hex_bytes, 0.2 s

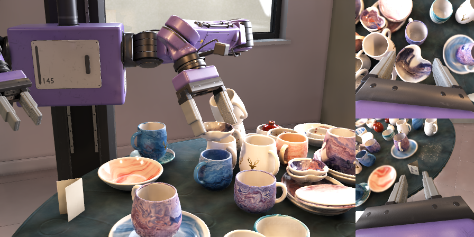R -309 245 767, 62 53 -58, -69 0 -73, 36. L 77 265 791, 37 83 -42, -75 0 -66, 84. Camera 414, 0 30 95, 100 0 0

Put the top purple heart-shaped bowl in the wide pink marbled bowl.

8008008008008008009D863299C7978147FC80525A
